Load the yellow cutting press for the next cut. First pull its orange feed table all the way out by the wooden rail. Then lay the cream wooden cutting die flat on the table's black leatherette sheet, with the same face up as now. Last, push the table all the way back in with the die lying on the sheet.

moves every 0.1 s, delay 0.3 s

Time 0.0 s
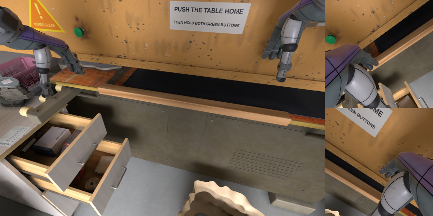C540 R561538333500600500527500596096t515488623i521606624m504606625r487607622e602523260 L437552338500600500473500404096t515512623i521394624m504394625r487393622e385547274

hold
R503505498502499500500t500506501i500494501m500494500r500494500
R507513495506498500500t500511501i500489501m500488500r500488500
R512523490511496500500t500508501i500493501m500489500r500489500
R517532485515495500500t500505500i500495500m500495500r500495500
R520538483518494500500t500504501r500498500
R520539483518494500500t500514501i500492501m500497500
R520538485518494500500t500502500i500499500m500499500
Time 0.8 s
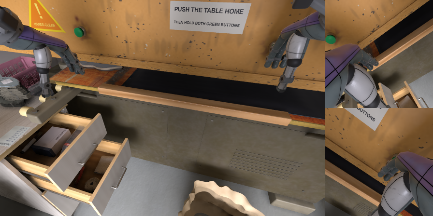C540 R565544330500599511523489597083t515498624i521596626m504595625r488595622e607528255 L437552338500600500473500404096t515512623i521394624m504394625r487393622e385547274

R520539488518493500500t500508500i500496500m500497500
R520539492518493499500t500494499i500503499m500501500
R520538496518494500500
R514532499515494500500m500501500e500516469
R509522501510495500500e496526481
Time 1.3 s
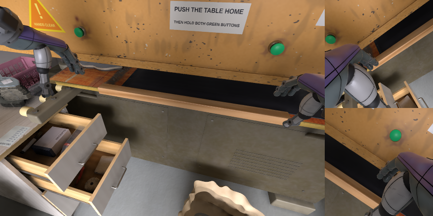C540 R575564324497590543512458590070t515507625i521590626m504592625r488594622e620542226 L437552338500600500473500404096t515512623i521394624m504394625r487393622e385547274

R505514503506497500500e492536489
R506513503505499500500e489541490
R508512502505499500500e487537490
R508512502504499500500e488531490
R508512502504499500500e488527492
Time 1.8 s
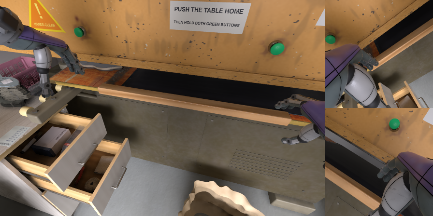C540 R581576325493580560505441580078t515501624i521593625m504594625r488594622e620554211 L437552338500600500473500404096t515512623i521394624m504394625r487393622e385547274

R508515504506498500500e486528493
R514526511511496500500e479538494
R520535517516495499500e474541499
R521538518516495499500e478532506
R518534517515495500500e485519512
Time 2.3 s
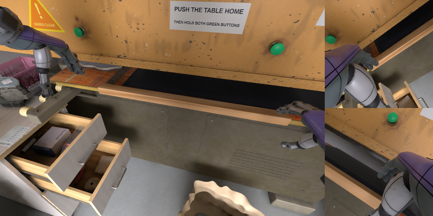C540 R585582326492575566503434575078t515501624i521593625m504594625r488594622e614570206 L437552338500600500473500404096t515512623i521394624m504394625r487393622e385547274

R514526514512496500500e493509515
R509517509508497500500e498503513
R505509505505499500500e499501508
R502502502502500500500
hold
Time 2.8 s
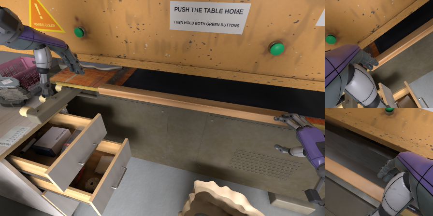C540 R594599335485555582496417555078t515501624i521593625m504594625r488594622e605583209 L437552338500600500473500404096t515512623i521394624m504394625r487393622e385547274

hold
R502500509
R505500520
R509500532
R512501540e502487544
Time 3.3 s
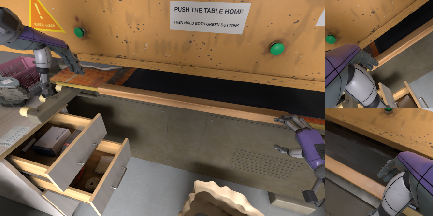C540 R595600337485553584496415553078t515501624i521593625m504594625r488594622e605583212 L437552338500600500473500404096t515512623i521394624m504394625r487393622e385547274

R512502541e500484547
R511502536e497485542
R507502526e495489531
R505502516e496493520
R502501507
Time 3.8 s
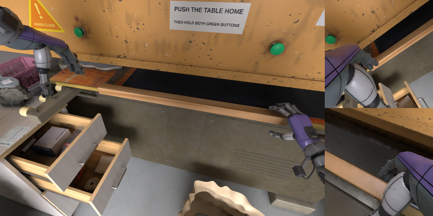C540 R600601353485553584496415553078t515501624i521593625m504594625r488594622e605578229 L437552338500600500473500404096t515512623i521394624m504394625r487393622e385547274

hold
R500500500
Rt500503500i500496500m500497500r500497500
Rt500505500i500494500m500495500r500495500
Rt500505500i500494500m500495500r500495500
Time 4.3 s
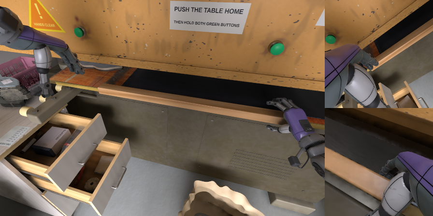C540 R602601361485553584496415553078t515501624i521593625m504594625r488594622e603575239 L437552338500600500473500404096t515512623i521394624m504394625r487393622e385547274

Rt500505500i500494500m500495500r500495500
Rt500505500i500494500m500495500r500495500
Rt500505500i500494500m500495500r500495500
Rt500505500i500495500m500495500r500495500
Rt500505500i500495500m500495500r500495500
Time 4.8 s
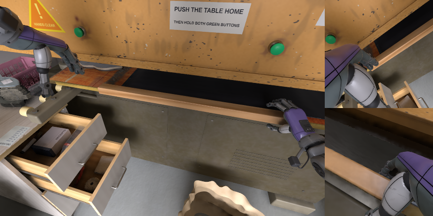C540 R602602361485553584496415553066t515506624i521586625m504588625r488588622e603575239 L437552338500600500473500404096t515512623i521394624m504394625r487393622e385547274

Rt500504500i500495500m500495500r500495500
Rt500504500i500495500m500495500r500495500
Rt500504500i500495500m500495500r500495500
Rt500504500i500495500m500495500r500495500
Rt500504500i500495500m500494500r500495500
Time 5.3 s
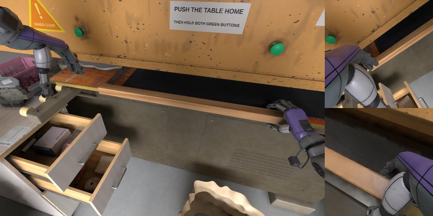C540 R602601361485553584496415553050t515514624i521578625m504579625r488580622e603575239 L437552338500600500473500404096t515512623i521394624m504394625r487393622e385547274

Rt500504500i500494500m500494500r500495500
Rt500499500m500494499r500495500
Ri500493500m500493499r500494500
Ri500493499m500493499
Ri500497499m500493499r500493499
Rt500506500i500494499m500497499r500497499
Rt501516498i500489498m500494498r500496499
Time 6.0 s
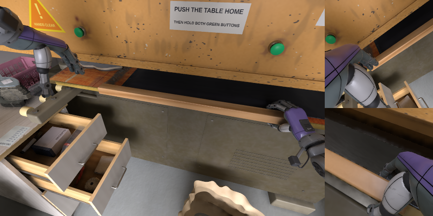C540 R602601361485552584496415552043t515516624i521574626m504574626r488573622e603575239 L437552338500600500473500404096t515512623i521394624m504394625r487393622e385547274

Rt502527494i499483496m500491497r500494498
Rt503533490i499478494m500487496
Rt502529491i499477494
Rr501494499
hold
Rm501486496
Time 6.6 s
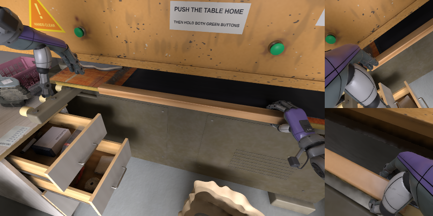C540 R602601361485550585496414550032t516527622i521573626m504574626r487573622e603576239 L437552338500600500473500404096t515512623i521394624m504394625r487393622e385547274

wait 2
R499502495
R497501489
R494501479t502523492i500475493
R491501468t503523492m500485495
R488501457i500474493
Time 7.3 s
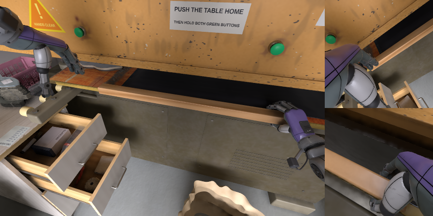C540 R602601361485549586496413549030t516528622i521574626m504574626r488573622e603576239 L437552338500600500473500404096t515512623i521394624m504394625r487393622e385547274

R485501448t503523492r500494498
R484501443
R484501442
R483501443
R484501444e495500444
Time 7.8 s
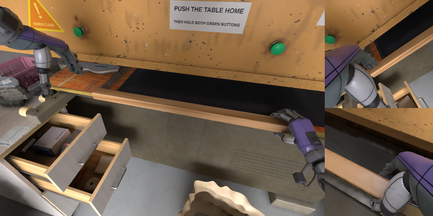C540 R598601346486550585497414550030t515529622i521575626m504575626r488574622e606580222 L437552338500600500473500404096t515512623i521394624m504394625r487393622e385547273

R484501445e492498445
R484501445e490496446
R484501444e489491447
R484501444
R483501444
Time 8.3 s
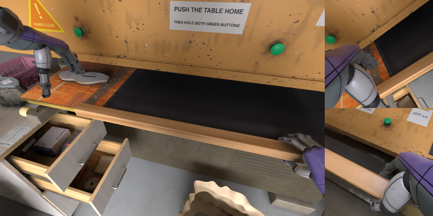C540 R590601319485550585496414550030t515529622i521574626m504574626r488573621e604583195 L437552338500600500473500404096t515512623i521394624m504394625r487393622e385547273

R484501445
R486501452
R488501460
R491501471
R493501479
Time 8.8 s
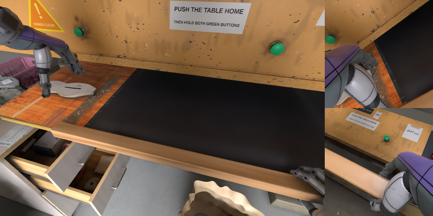C540 R584601295486550585496414550030t515529622i521575626m504574626r488573621e597577170 L437552338500600500473500404096t515512623i521394624m504394625r487393622e385547273

R495502487r500497500
R497502491
R498502495
hold
hold
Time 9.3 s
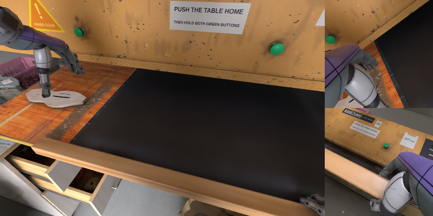C540 R579601279485550585496413550030t516529622i521574626m504574626r488572621e593570159 L437552338500600500473500404096t515512623i521394624m504394625r487393622e385547274

R499501498
R498502496
R497502494
R497502491
R496501490
R496501490
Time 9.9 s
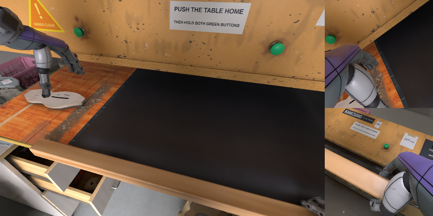C540 R579601278485550585496413550030t516529622i521574626m504574626r488573621e592569158 L437552338500600500473500404096t515512623i521394624m504394625r487393622e385547273

R497502491
R497502492
R500500500500500500500
hold
hold
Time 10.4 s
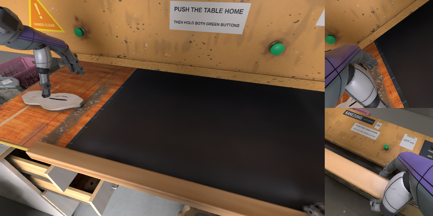C540 R578601275485550585496413550030t515529622i521574626m504574626r487573621e591567156 L437552338500600500473500404096t515512623i521394624m504394625r487393622e385547273

hold
hold
hold
L491504506501500502500r500503500
L481508513501500504500t500493502i500504501m500502500
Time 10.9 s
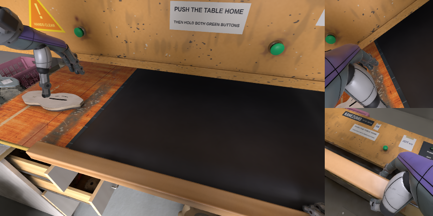C540 R578601275486548586497413548029t516529622i521574626m504573626r488572621e591568156 L437552338500600500473500404096t515512623i521394624m504394625r487393622e385547274

L469513522502501506500t500498501i500502501
L462517527503501508500t500492502i500504501m500504500
L458519529503501509500t500501500i500499500m500501500
L458521530503501510500i500499500
L458522530503500509500
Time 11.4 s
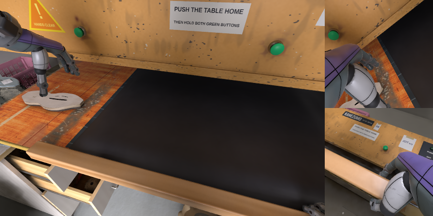C540 R578601275486548586496413548029t516529622i521574626m504573626r488572621e591568156 L429555343495600501472500404096t515508624i521397625m504395625r488396622e384547271

L458524530503500509500
L459526530503501509500
L461526529503501509500
L464525526503501509500
L468522523503501508500
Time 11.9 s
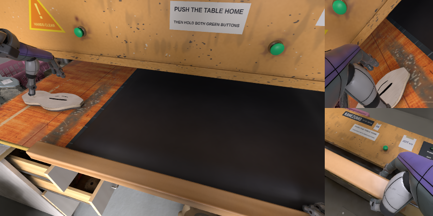C540 R578601275486548586496413548029t516529622i521574626m504573626r488572621e591568156 L407566359479598506471500404096t515509624i521396625m504396625r487396622e384548270

L475517519503500506500
L482512514502500504500
L491507507
L497502502
L500500500
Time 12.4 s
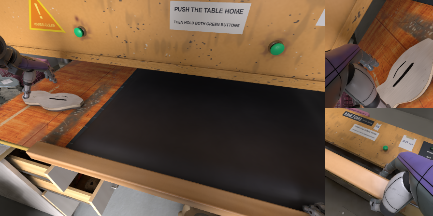C540 R578601275486548586496413548029t516529622i521574626m504573626r488572621e591568156 L388577372466594510470500405096t515509624i521396625m504396625r487396622e387553274

hold
L500501500
L498506501
L496513502
L495522504
L495527504
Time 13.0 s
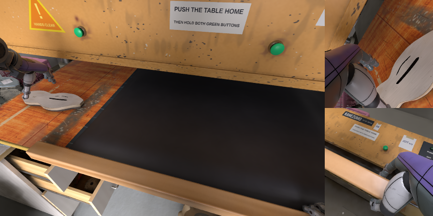C540 R578601275486548586496413548029t516529622i521574626m504573626r488572621e591568156 L386580373465593511470500405096t515509624i521396625m504396625r487396622e388554275

L496527502
L498521501
L500515500
L500510500
hold
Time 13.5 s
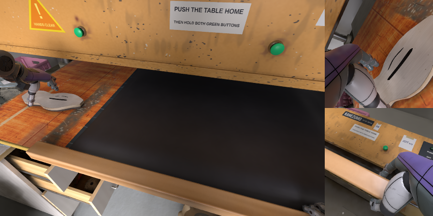C540 R578601275486548586496413548029t516529622i521574626m504573626r488572621e591568156 L384590375465593511470500405096t515509624i521396625m504396625r487396622e389557275

Li500501500
Lt500496500i500501500m500503500r500503500
Lt500494500i500499500m500505500r500505500
Lt500494500i500499500m500505500r500505500
Lt500495500m500505500r500505500
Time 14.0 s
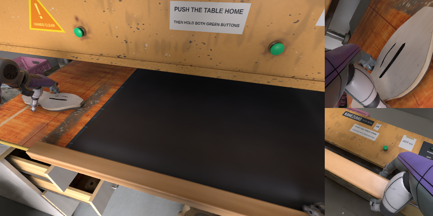C540 R578601275486548586496413548029t516529622i521574626m504573626r488572621e591568156 L383595375465593511470500405096t515509624i521396625m504396625r487396622e389559274

Lt500494500m500505500r500505500
Lt500494500i500499500m500505500r500505500
Lt500493500m500505500r500505500
Lt500493500m500505500r500505500
Lt500494500m500505500r500505500
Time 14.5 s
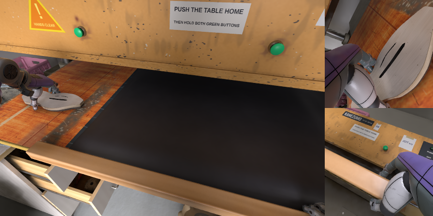C540 R578601275486548586496413548029t516529622i521574626m504573626r488572621e591568156 L383595375465593511470500405086t515500624i521395624m504404625r488404622e389559274

Lt500494500m500505500r500505500
Lt499500500m500505500r500501500
Lt500494500i500504501m500501500r500498500
Lt501480498i500511503m500504499
Lt502468495i500517504m500508499
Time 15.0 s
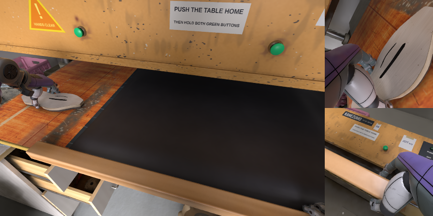C540 R578601275486548586496413548029t516529622i521574626m504573626r488572621e591568156 L383595375465593511470500405074t515492624i521395625m504411625r488411621e389559274

Lt502465493i500516503m500509499r500502500
Lt502465493i500517503m500510499r500505500
Lt503466493m500511499r500505500
Lr500505500
Li500515502r500503500
hold
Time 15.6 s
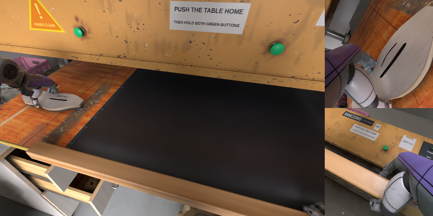C540 R578601275486548586496413548029t516529622i521574626m504573626r488572621e591568156 L383595375465593511470500405067t515489624i520401626m504412625r487410621e389559274

L500497500
L500491500i501512502r500502500
L500482500
L500475500m499514498r500499500
L500473500
L500473500
L501482499t500470493m500515497r500501501
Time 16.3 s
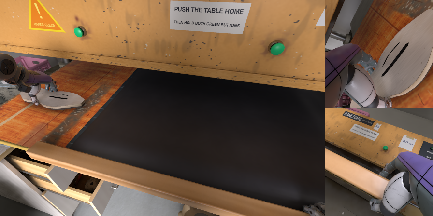C540 R578601275486548586496413548029t516529622i521573626m504573626r488572621e591568156 L383591375465593511470500405065t516487625i520403627m505411626r487411621e389558275

hold
Lr500503501
hold
L500500500
L500503500
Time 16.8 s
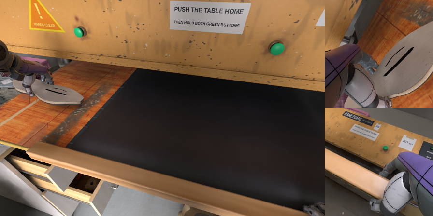C540 R578601275486548586496413548029t516529622i521573626m504573626r488572621e591568156 L384582375464593511470500405064t516486625i520403627m504410626r487410621e389555276

L500508500
L500514500
L500517500
L500519499
L500517499t499470493i502511502r500499500
L501513500
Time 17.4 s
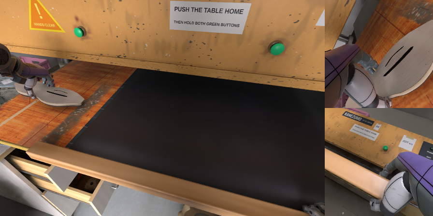C540 R578601275486548586497413548029t516529622i521573626m504573626r488572621e591568156 L383585375465593511470500405064t516486625i520403627m504410626r487411622e389556276

L501509500t499479496i501508502m500510499
L501509499t501494499i500503500m500502500r500501500
L500509499t502502500i499500500m500498501r500501500
Lt502502500i500499500m501497501r500499500
Lt501501500i500497499m501495501r500498500
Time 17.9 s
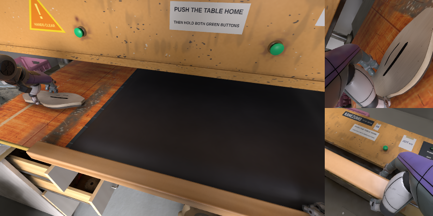C540 R578601275486548586497413548029t516529622i521574626m504573626r488572621e591568157 L383591375465593512470501405062t515484624i520403627m504412625r487412622e389558274

Lt501501500i501498499m500497500r500497500
Lt500506500i501497499m500494500r500494500
Lt500517499i502494498m500490500r500489500
L500501500t500520499i502492498m500491500
Lt499512499i502491497m500496499
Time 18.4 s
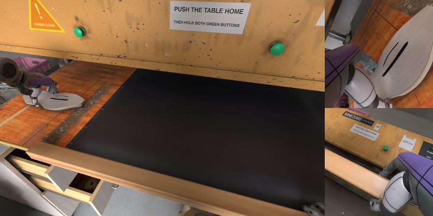C540 R578601275486548586496413548029t516529622i521574626m504573626r488572621e591568156 L383593375465593512470500405070t516489624i519401626m505408626r487410622e389559274

Lt499503500i502492497m500501499
Li500497499
L499500500i500499500
L496502500500498500500
L493504501500496500500
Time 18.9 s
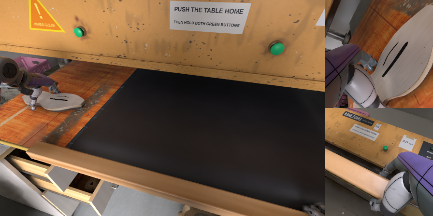C540 R578601275486548586496413548029t516529622i521574626m504573626r488572621e591568156 L383594375465593511470500405096t515508624i522394624m504399625r487400622e389559274

L494503501
hold
hold
Li500502500
Lt500496500i500507501m500504500r500501500
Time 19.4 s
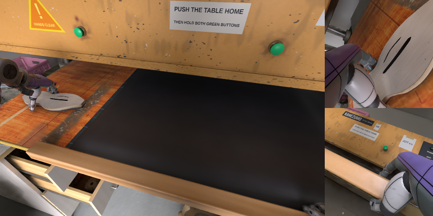C540 R578601275486548586496413548029t516529622i521573626m504573626r488572621e591568156 L381595375464593510473500404096t515507624i521394624m504399625r487399622e390559275

L502500499t500494500i500509501m500506500r500504500
L504500499t500494500i500508501m499506501
Lt500495500i500507500m499506500r500504500
L501500500t500494500i500506500m500505500r500504500
Lt500494500i500505500m500505500r500504500
Lt500494500i500500501m500505500r500504500
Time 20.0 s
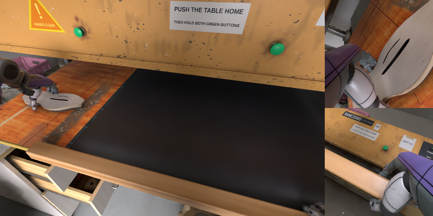C540 R578601275486548586496413548029t516529622i521573626m504573626r488572621e591568156 L382595375464593510473500404081t515501624i521404625m504406625r487403622e390559275

Lt500494500i500499500m500505500r500504500
Lt500495500m500499500r500504500
Lt500499500m500501500r500505500
Lt500487500i500506501m500504500r500501500
Lt501474497i500514501m500508499r500503500
Lt502465494i499518500m500510499r500505500
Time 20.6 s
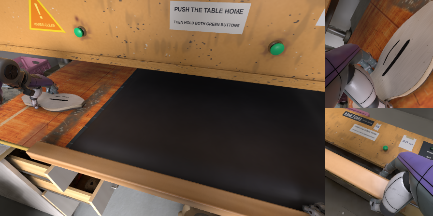C540 R578601275486548586496413548029t516529622i521573626m504573626r488572621e591568156 L383595375464593510473500404069t515493624i521408625m504411625r487409622e390559275

Lt502467494m500511499
Lt502467493i500518499m500513498
Lr501506500
L500500500
L500496500
L500490500
L500482500501500500500
L500476500
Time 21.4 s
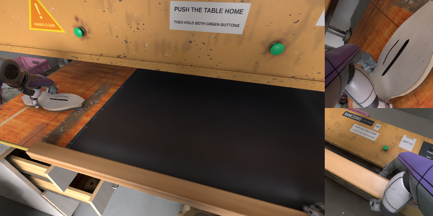C540 R578601275486548586496413548029t516529622i521573626m504573626r488572621e591568156 L382595375464593509473499404063t516490624i520411626m504412625r487410622e390559275

L500471500t500466493r500506500
L501473499
L501482499
L500493500
hold
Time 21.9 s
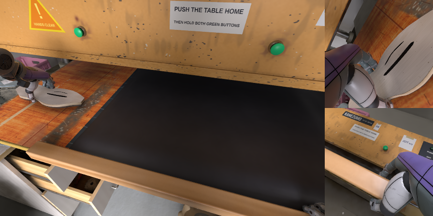C540 R578601275486548586497413548029t516529622i521573626m504573626r488572621e591568156 L382588375464593510473500404063t517490624i520411626m504413625r488410622e389556276

L500499500t498466493
L502498499
L510497497
L520496494
L533494490
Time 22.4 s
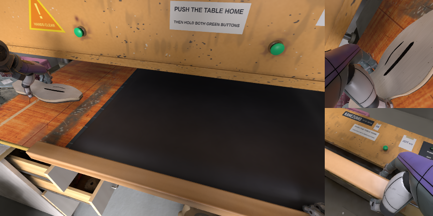C540 R578601275486548586497413548029t516529622i521573626m504573626r488572621e591568156 L382582375464593510473500404063t517490625i520411626m504413625r488410622e389555276

L542492488
L548493486
L550495486
L550497485
L551499485
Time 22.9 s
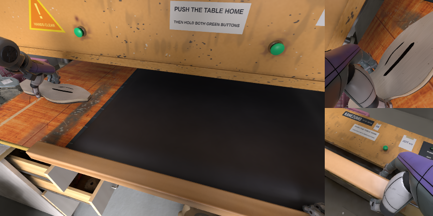C540 R578601275486548586496413548029t516529622i521573626m504573626r488572621e591568156 L395580372464593510473500404063t515490624i520411626m504413625r488410622e388556275

L550499485
L553500485
L552499485
L552499485
L552499485
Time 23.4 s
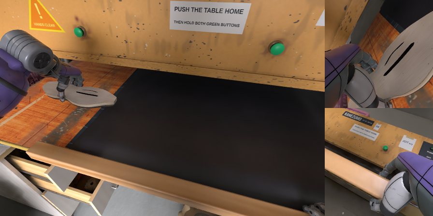C540 R578601275486548586496413548029t516529622i521573626m504573626r488572621e591568156 L421579364464593510473500404063t515490624i520411626m504413625r488410622e393560278

L552499484i501516500r499506500
L551499485e530508520
L551499485
L551499485
L551500485
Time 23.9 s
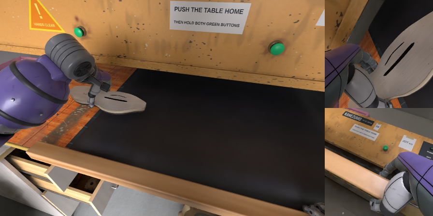C540 R578601275486548586497413548029t516529622i521573626m504573626r488572621e591568156 L448579356464593510474500404063t515490624i520411626m504413625r488410622e405567288

L549503486
L542508487
L527514491
L513517496
R499500499 L503517499
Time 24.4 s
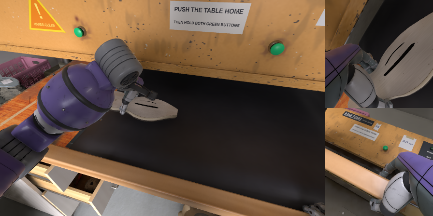C540 R578601275486548586497413548029t516529622i521573626m504573626r488572621e591568156 L474580349464593510473500404063t515490624i520411626m504413625r487410621e424571297

L500516500
L500513500
L499509499
L500504499
hold
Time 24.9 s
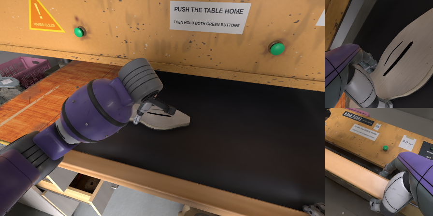C540 R578601275486548586497413548029t516529622i521573626m504573626r488572621e591568156 L481588347464593510473500404063t515490624i521411626m504413625r487410621e429576296

Lt499466493i501516499m500513499r500506500
hold
L499501500t499474496i501512500m500510499r501504500
Lt500491499i500504500m500504499r501500500
Lt501501500i499499500m500500499r500498500
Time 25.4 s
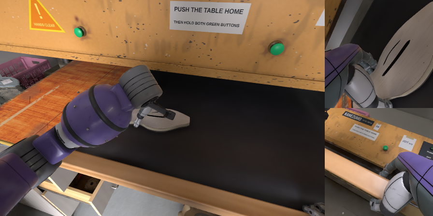C540 R578601275486548586497413548029t516529622i521573626m504573626r488572621e591568156 L481591347464593510473500404063t515490624i521411626m504412625r486411621e428577295

Lt501501500i499499500m499499500r500497500
Lt500501500i500498500m499498500r500496500
Lt500502500i500498500m500498500r500496501
Lt500506500i500494501m500495500r500495500
Lt500513500i500493501m500491500r501491500
